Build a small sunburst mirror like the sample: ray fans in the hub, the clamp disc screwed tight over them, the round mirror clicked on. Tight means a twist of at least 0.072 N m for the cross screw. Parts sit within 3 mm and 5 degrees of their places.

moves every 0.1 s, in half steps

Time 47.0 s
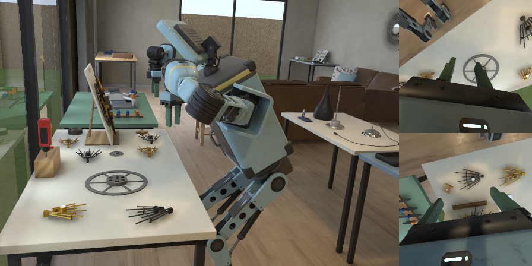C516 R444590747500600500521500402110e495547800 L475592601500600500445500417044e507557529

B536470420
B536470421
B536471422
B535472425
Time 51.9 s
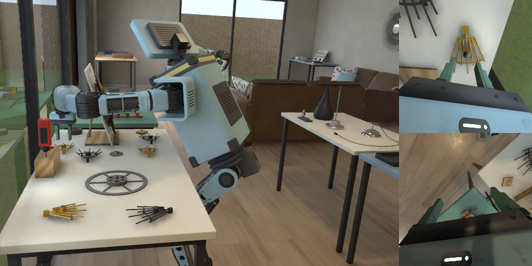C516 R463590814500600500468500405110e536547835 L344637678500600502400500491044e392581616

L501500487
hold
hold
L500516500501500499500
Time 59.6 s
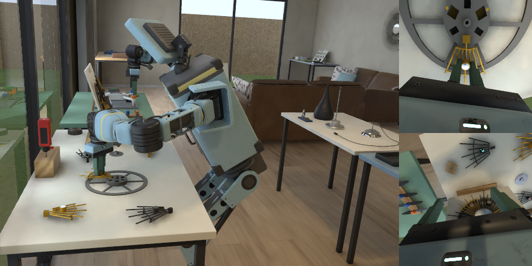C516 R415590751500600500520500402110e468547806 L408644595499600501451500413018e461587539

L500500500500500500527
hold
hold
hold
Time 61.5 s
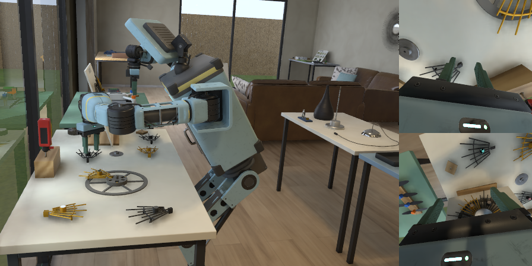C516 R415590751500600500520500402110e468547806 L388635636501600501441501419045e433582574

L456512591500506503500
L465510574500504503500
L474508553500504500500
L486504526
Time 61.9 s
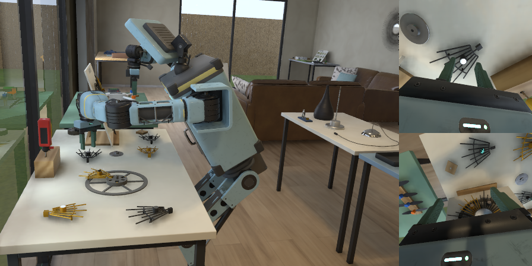C516 R415590751500600500520500402110e468547806 L380637653501600500438501422045e428583592

hold
L500500500
hold
L500502500
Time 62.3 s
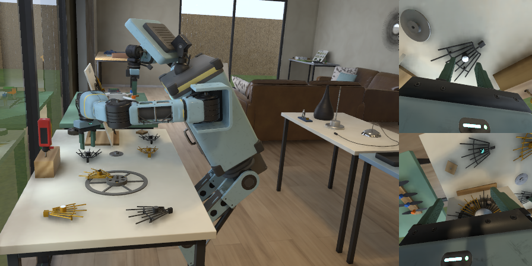C516 R415590751500600500520500402110e468547806 L380637654500600500438501422045e428583593

L500514500
L501528499501500499500
L501532499
L501528499
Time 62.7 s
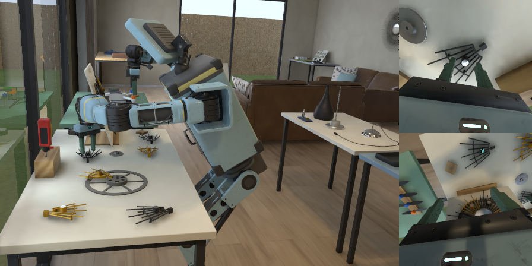C516 R415590751500600500520500402110e468547806 L380643653501600501438502422045e428586593

L501520501
L500512500500500500460
L500508500500500500460
L500504500500500500460
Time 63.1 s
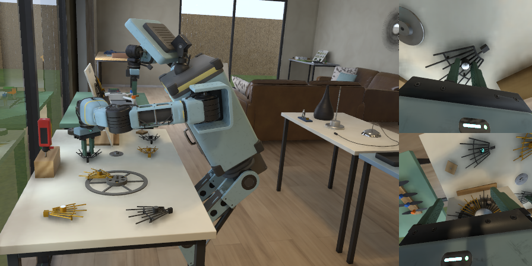C516 R415590751500600500520500402110e468547806 L380645654501600501438502422020e429588593

L500502500
hold
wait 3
L500474497
L507446490e498468484
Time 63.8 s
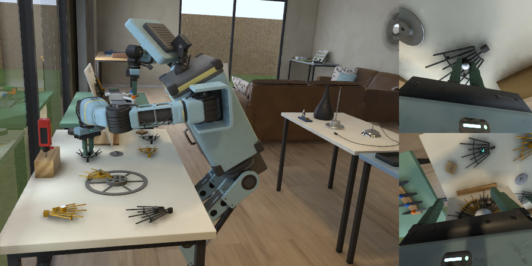C516 R415590751500600500520500402110e468547806 L380643653501600501438502422018e428587593

L529436467e506462448
L556444442e517472416
L571458424e529484398
L578470417e540488392
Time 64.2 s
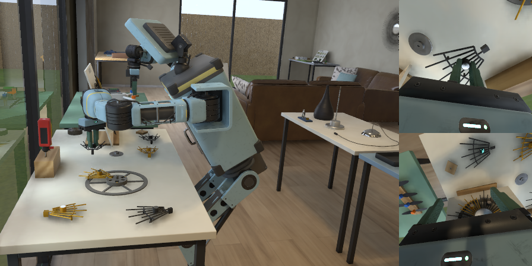C516 R415590751500600500520500402110e468547806 L390631642500600501438501422018e432581577

L582482412
L582488412500500497500
L582496412
L582504412
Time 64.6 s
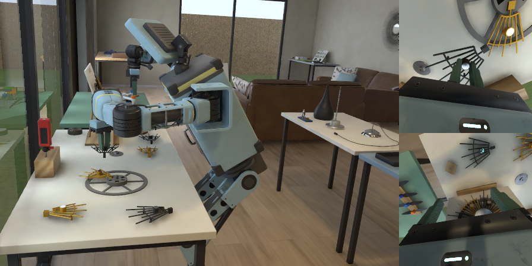C516 R415590751500600500520500402110e468547806 L408629623500600501438501422018e444580555

L576520418
L567536431e571512432
L543548455
L519550480
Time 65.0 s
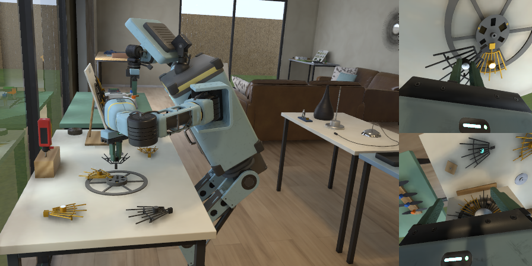C516 R415590750500600500520500402110e468547806 L421635609501600501438501422018e458583541

L504534496
hold
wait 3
L500500500
L500502500
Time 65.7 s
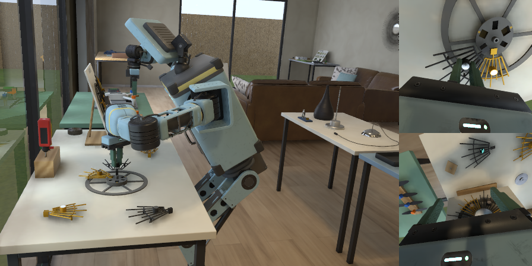C516 R415590751500600500520500402110e468547806 L422640608501600501438501422018e459585541

L500506500
L499508499
L499510499
L501510499
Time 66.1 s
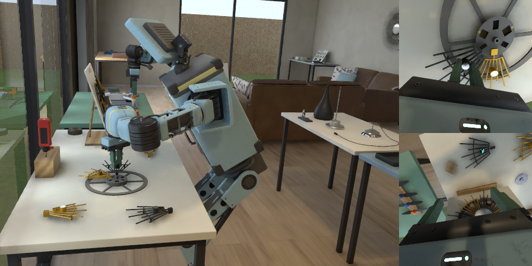C516 R415590751500600500520500402110e468547806 L422641608501600501438501422018e459586541

L501510499
L500510500500502500500
L500510500
L500508500
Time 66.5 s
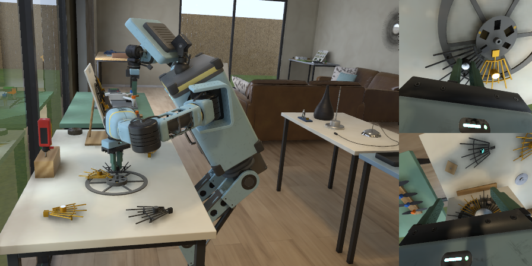C516 R415590751500600500520500402110e468547806 L422644608501600501437501422018e459587541

L500506500
hold
hold
L500502500500500500527
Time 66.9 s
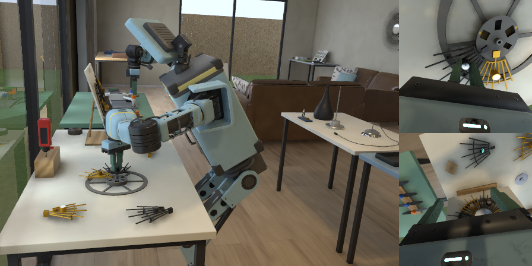C516 R415590751500600500520500402110e468547806 L422644608501600501437501422018e460588541

hold
hold
hold
hold
hold
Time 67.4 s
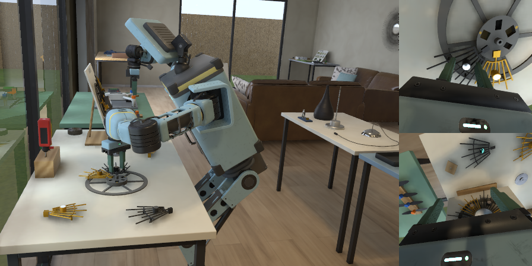C516 R415590751500600500520500402110e468547806 L422644608501600501437501422045e459588541

L499470496
L495440485500502500500
L485436447500508500500
L474454406500514500500e552468461
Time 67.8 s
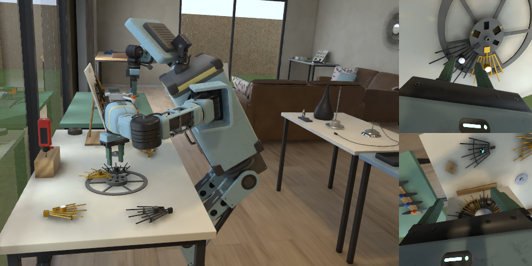C516 R415590751500600500520500402110e468547806 L420635603501600501435501424045e462583538

L467476382500518500500e561478459
L467494373500522500500e557486466
L467506373500524500500
L467510373499524501500
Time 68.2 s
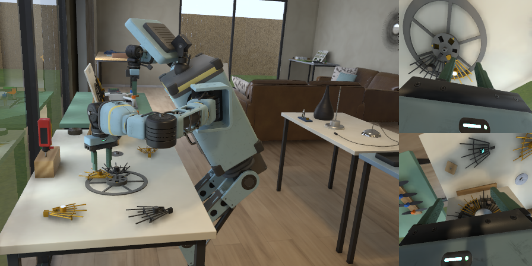C516 R415591751500600500520500402110e468547806 L413632577501600502424502435045e475580530

L465510372497524500500
L466512370497524500500
L465512372499524501500
L465512372499524501500e500498500
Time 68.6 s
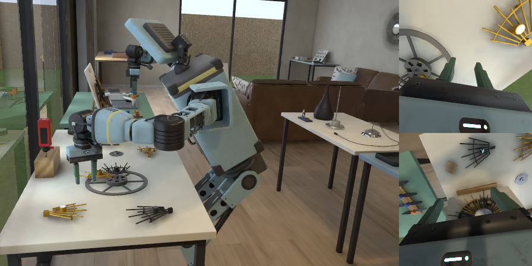C516 R415590751500600500520500402110e468547806 L406634549501600501414501449045e480580528

L465510375497520500500e486496506
L467510382497518500500e476500510
L473510404499514501500e476500510
L480506431499510501500
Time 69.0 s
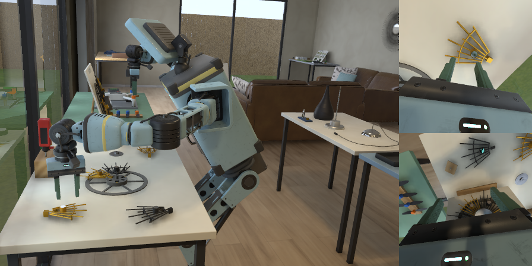C516 R415591751500600500520500402110e468547806 L400637524501600501408501461045e476580530

L488502463
hold
hold
hold
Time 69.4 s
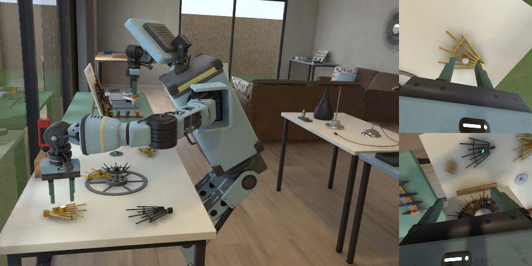C516 R415590751500600500520500402110e468547806 L398637519500600501407501463045e474580531

hold
hold
hold
L499500501
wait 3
L499514504
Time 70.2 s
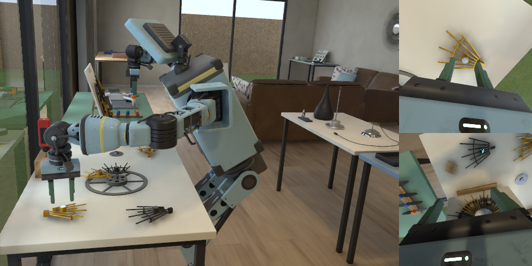C516 R415590751500600500520500402110e468547806 L398637519500600501407501463045e474580531

L499528507
L500534506501500501500
L501530501
L500520500
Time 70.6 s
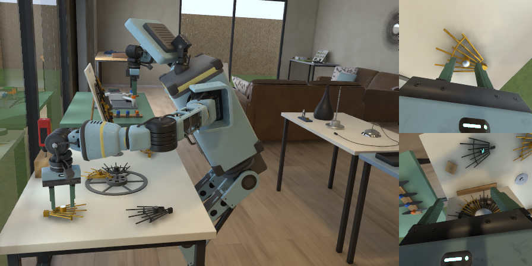C516 R415590751500600500520500402110e468547806 L398643520500600501407500463045e474583531

L500514500500500500460
L500508500500500500460
L500504500500500500460
L500500500500500500472
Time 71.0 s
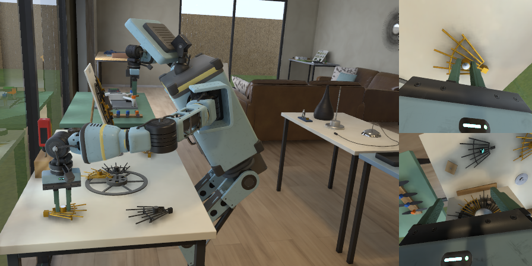C516 R415590751500600500520500402110e468547806 L398645520500600501407500463019e474584531

hold
hold
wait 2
L501474504500506500500
L507446513500516500500
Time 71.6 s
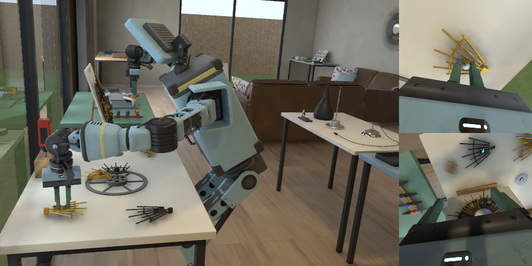C516 R415590750500600500520500402110e468547806 L398641521499600501406500466018e474583531

L523440539500536500500
L542452566500556500500
L551466580500566500500
L552480581501566499500e539486485
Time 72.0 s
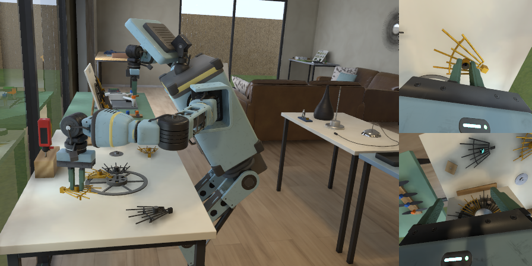C516 R415590751500600500520500402110e468547806 L407632535499600500400499507018e483579527

L547490576501556499500
L538492562501540499500
L523498536501522499500
hold
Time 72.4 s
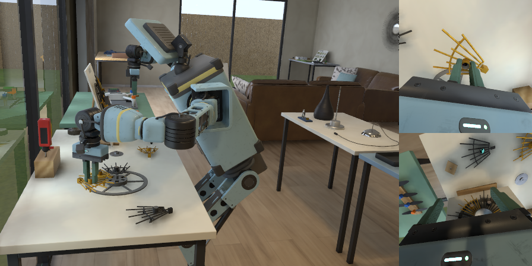C516 R415590751500600500520500402110e468547806 L414631545500600500405500532018e488578525

hold
L500500500
hold
R500492500e497502503 L500490500e501502501
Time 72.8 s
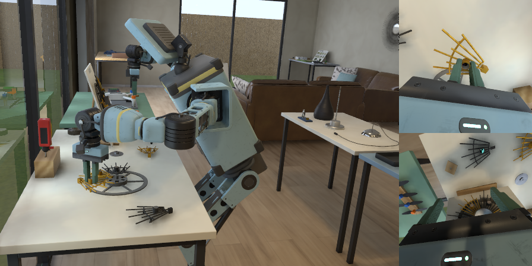C516 R415590751500600500520500402110e468547806 L414631545500600501405500532018e488578525

R500480500e493498504 L499478499500500503500e501500501
R500466500e493486504 L497464500e501494504
R501454501499500501500e497472503 L499454501e499486504
R501448501e501458501 L500448500e497478506
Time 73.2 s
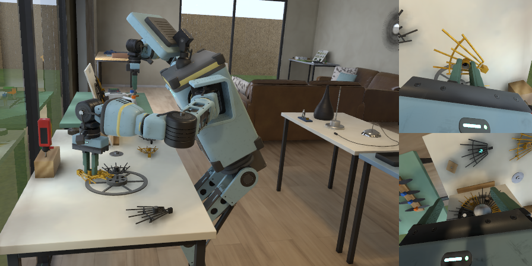C516 R415581751499600499520500402110e467544806 L414622545499600501405498532018e489577526

R500450500e501452499 L500448500e499470507
R501454499501500501500e503450497 L500452500499500501500e500468506
R501460499e504452499 L499458499e500470506
R500460500e506452500 L500458500e500468506
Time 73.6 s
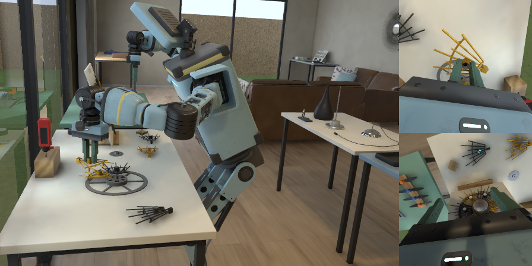C516 R416572751498600500520500402110e468533806 L414611545498600500405498532018e489570527

R500460500e507452498 L499460501e502466507
R500460500e507452498 L500460500e502468507
R500464500e508452500 L500462500e503470508
R500464500499500501500e510448498 L500464500e502468510
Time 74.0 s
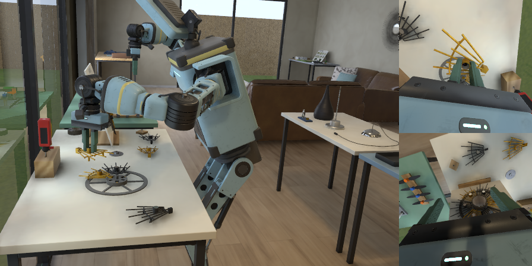C516 R416563751498600500520500402110e469522806 L413602545498600500405498532018e489563529

R500462500e511442497 L500464500e503466511
R500460500e510438496 L500462500e504466513
R500462500e510434493 L500464500e502468516
R499472499500500497500e508434491 L503474500e503472517
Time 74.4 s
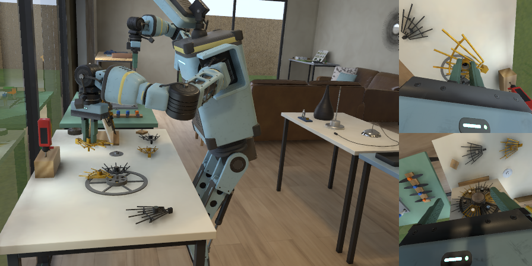C516 R416554751498600500520500402110e472509805 L414594545498600500405498532018e489556531

R499486499e503444491 L501488501500500497500e502482518
R497498500500500497500 L501504501e499500516
R497504500
L500504500
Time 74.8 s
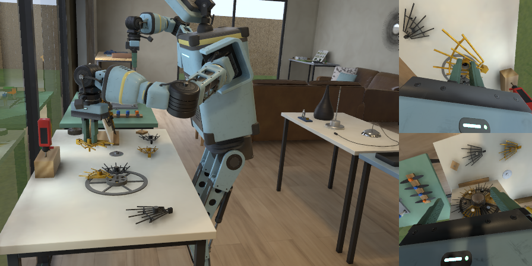C516 R415555751501600500520500402110e472500803 L414595546500600501405500532018e489554535

hold
L500494500500500500500
L501498501500502500500
L510518515500510500500
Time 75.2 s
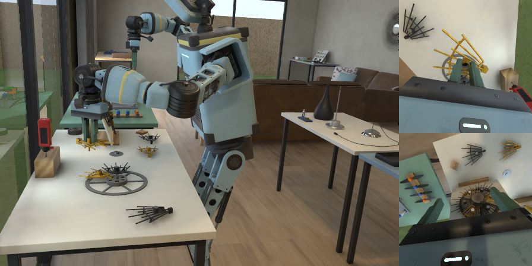C516 R415554751500600500520500402110e472501803 L414595546499600501406499533018e489554534

L522540532500522500500
L533564552500538500500
L542580563500554500500
L545592568500564500500
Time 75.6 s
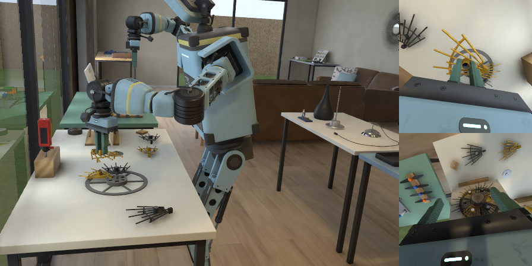C516 R415554751500600500520500402110e472501803 L422611557500600500421500562018e494559534

L544596567501566501500
L539598560503562500500
L533598549501556499500
L522584532500538500500
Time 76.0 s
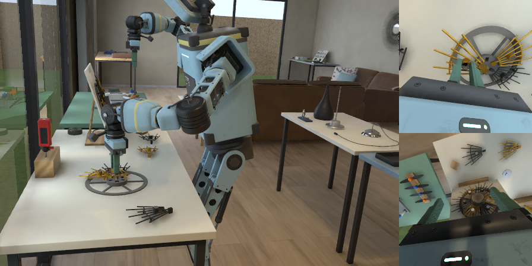C516 R415554751500600500520500402110e472501803 L430633569501600501456500590018e498567535

L510566515499520501500
L503538503
L500512500501502501500
hold
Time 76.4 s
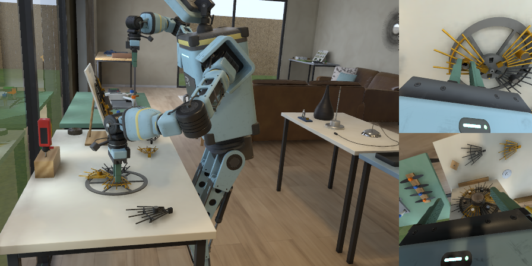C516 R415554751500600500520500402110e472501803 L430640570500600501461499592018e499570537

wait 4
L499498499
hold
L500498500
L500498500
hold
L500502500499500499500
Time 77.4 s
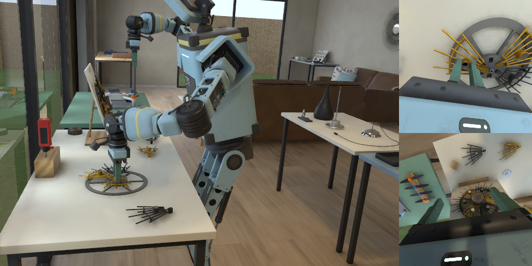C516 R415554751500600500520500402110e472501803 L430639570500600501461499592018e499570536

L501506501497498497500
L501510501499498496500
L501510499
L501510499
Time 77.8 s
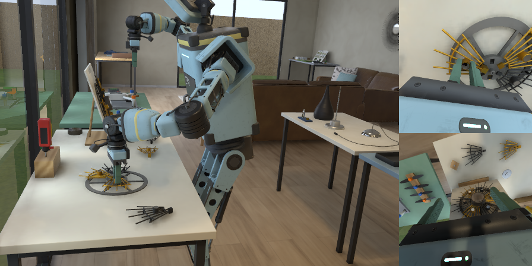C516 R415554751500600500520500402110e472501803 L430641570502600500460501592018e498571537

L501510501
L500510500
L500510500
L500508500
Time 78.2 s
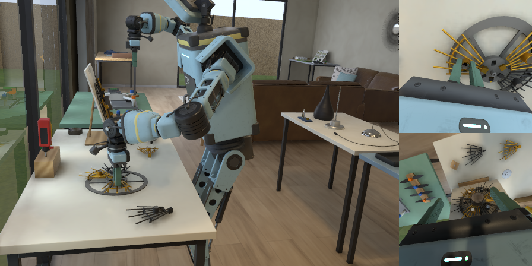C516 R415554751500600500520500402110e472501803 L430643570502600500460501592018e498572538

L500508500
hold
L500502500
hold
hold
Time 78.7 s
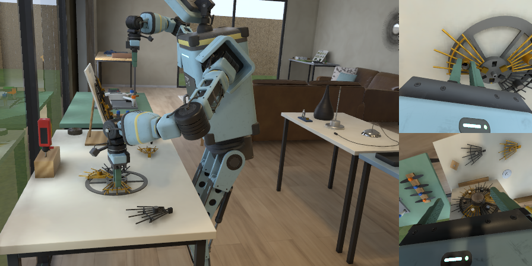C516 R415554751500600500520500402110e472501803 L430644570502600500460501592018e498572538

L500500500500500500527
hold
hold
hold
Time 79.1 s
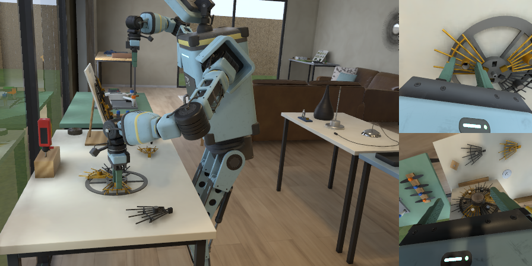C516 R415554751500600500520500402110e472501803 L430644570502600500460501591045e498572538

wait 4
L501502501
hold
hold
L500474503
L502446513500498500500
L504436545499494501500
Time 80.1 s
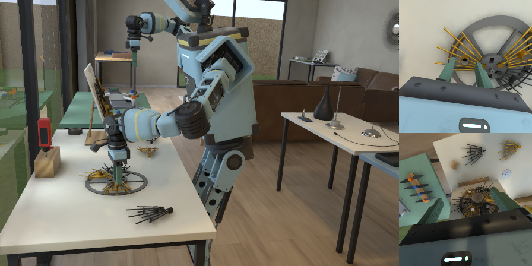C516 R415554751500600500520500402110e472501803 L430641571502600500460501591045e498571537

L511450583500490500500e475500509
L515470609500488500500e461516523
L515488620500486500500
L515500623500484500500
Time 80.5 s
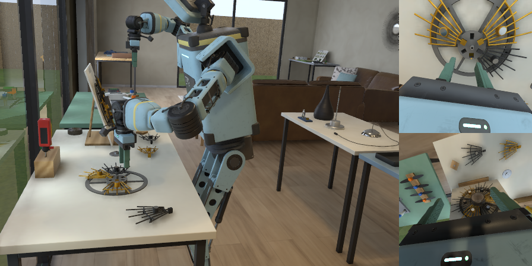C516 R415554751500600500520500402110e472501803 L433631593501600499451501587045e490574542

L516506621501484499500
L518508623501482499500
L518508623501482501500
L516508621501482501500
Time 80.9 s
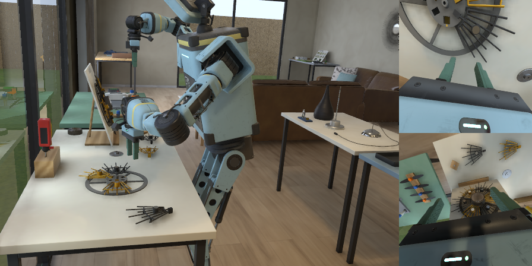C516 R415554751500600500520500402110e472501803 L437633620501600500441501580045e480584556

L516508621500482500500
L516508621500482500500
L516508621501484501500
L518508620501484501500e458514596
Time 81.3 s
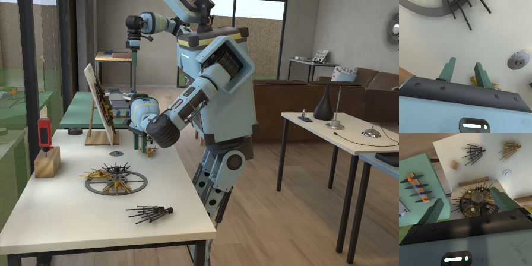C516 R415554751500600500520500402110e472501803 L440635646501600500430500572045e471593576

L518508620500484500500e459504597
L515506617500486500500e471508602
L516506610500488500500
L514506589501492501500
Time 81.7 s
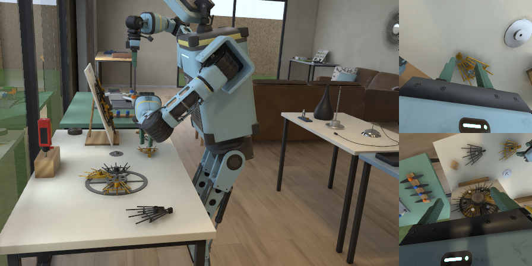C516 R415554751500600500520500402110e472501803 L444636672501600500423501564045e464594598

L510504565501496501500
L503502534
hold
hold
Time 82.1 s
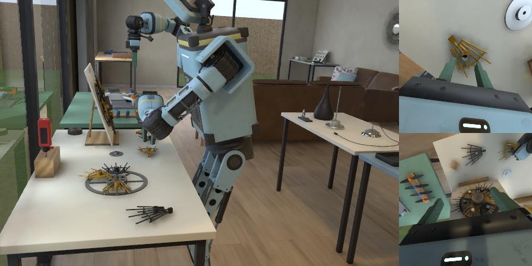C516 R415554751500600500520500402110e472501803 L445637681500600500422500562045e464595607

hold
L500500500
L500500500500498500500
L500510500
